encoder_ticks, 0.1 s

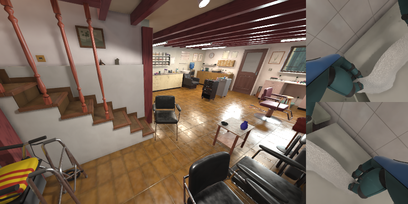R joints 106 39 -112 85 97 -53 65, 618 -50 996, -32 0 -95, 95 0 -32, 3, tips 20 40 123, 26 56 125, 5 59 125. L joints 79 55 -77 91 76 -71 55, 618 156 996, -31 0 -95, -95 0 31, 0, tips 13 -40 123, 23 -54 125, 4 -57 125. Torso joints 653. Base. Camera -65 3058 1580, -43 -81 -39, -88 47 1
3254,2493,775,3016,3156,1450,2792,3,20,40,123,26,56,125,5,59,125,2947,2678,1169,3088,2918,1237,2676,0,13,-40,123,23,-54,125,4,-57,125,653,0,0,2048

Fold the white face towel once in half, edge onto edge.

3254,2493,775,3017,3156,1451,2792,0,20,68,110,20,38,117,4,50,121,2947,2678,1169,3089,2917,1237,2676,0,19,-68,109,20,-36,116,5,-47,120,653,0,0,2048
